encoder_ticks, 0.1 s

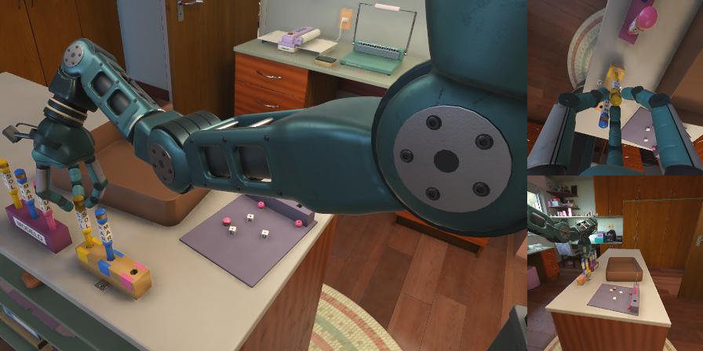R joints 28 57 50 42 -106 97, 608 -201 168, 0 0 -100, -38 -92 0, 23, tips 0 -19 153, 17 10 153, -17 10 152. Torso joints 672. Base. Camera 158 244 614, 20 -80 -56, -96 -28 6
2367,2700,2612,2526,839,3150,23,0,-19,153,17,10,153,-17,10,152,672,0,0,2048

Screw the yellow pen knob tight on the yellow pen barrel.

2363,2756,2489,2509,804,3000,13,0,-14,153,13,7,153,-14,8,153,672,0,0,2048
